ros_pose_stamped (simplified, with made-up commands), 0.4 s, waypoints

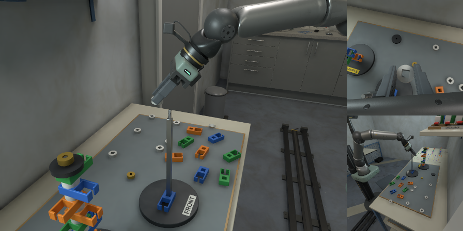R 717 188 315, 61 21 -76, 33 -94 0, 28. Base. Camera 496 734 566, 27 -84 -46, -95 -32 2
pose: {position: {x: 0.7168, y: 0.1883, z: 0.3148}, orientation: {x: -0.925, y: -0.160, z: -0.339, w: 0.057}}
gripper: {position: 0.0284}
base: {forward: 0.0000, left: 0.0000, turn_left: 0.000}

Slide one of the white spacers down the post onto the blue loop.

pose: {position: {x: 0.6635, y: 0.2429, z: 0.3364}, orientation: {x: -0.933, y: -0.111, z: -0.341, w: 0.041}}
gripper: {position: 0.0000}
base: {forward: 0.0000, left: -0.0002, turn_left: 0.000}
